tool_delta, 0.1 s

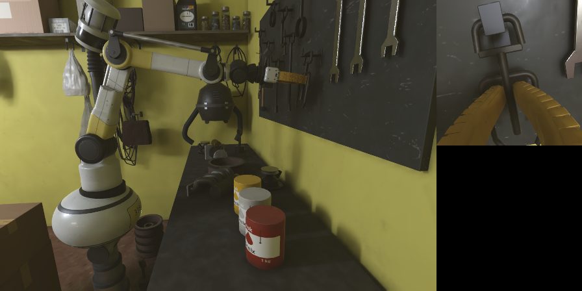R 336 -54 892, 99 15 6, 6 0 -100, 11. Camera 503, -1 21 98, 100 3 0

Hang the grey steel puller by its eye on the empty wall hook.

R498501510500509500497
